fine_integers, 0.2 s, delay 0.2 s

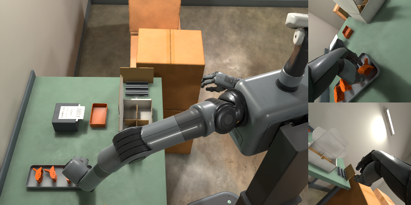R 420 36 205, 53 43 -73, 42 62 66, 14, tips 17 31 124, 25 62 124, 6 62 124, -13 40 67. L 255 680 45, -1 25 -97, -91 41 11, 27, tips 17 -26 124, 26 -71 124, 6 -69 125, -13 -40 66. Base. Camera -468 655 1332, 60 -24 -77, -35 -94 3
41992,3571,20460,8551,24696,8664,1449,1690,3115,12358,2490,6228,12438,560,6200,12405,-1311,4028,6657,25538,67992,4536,-16067,25266,3309,2743,1652,-2589,12385,2569,-7064,12445,560,-6900,12488,-1310,-4011,6646,0,0,0

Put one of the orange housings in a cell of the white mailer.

41989,3555,20459,8554,24694,8672,1443,1696,3125,12363,2527,6172,12445,560,6170,12404,-1329,3998,6599,25532,67972,4485,-16062,25262,3311,1456,1654,-3089,12347,2547,-6439,12448,560,-6279,12460,-1312,-4010,6655,-1,0,-2
